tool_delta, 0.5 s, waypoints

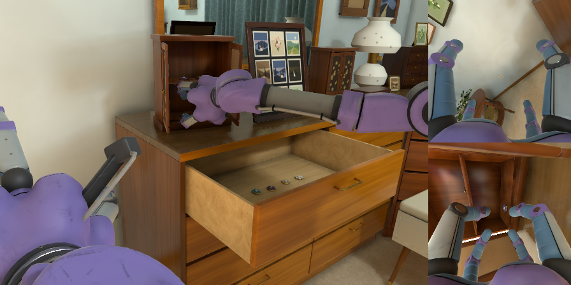R -51 232 1019, -40 32 86, -55 67 -50, 66, tips 0 -42 179, 42 0 179, 0 43 179, -41 0 179. L -221 198 319, -64 18 75, 77 8 64, 195, tips 0 110 179, 110 0 179, 0 -110 179, -110 0 179. Camera 499, 1 32 95, 100 -3 0

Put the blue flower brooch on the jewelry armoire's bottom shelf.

R530506411473504499534t500481500i518500500m500516500r481500500 L500500500500500500500
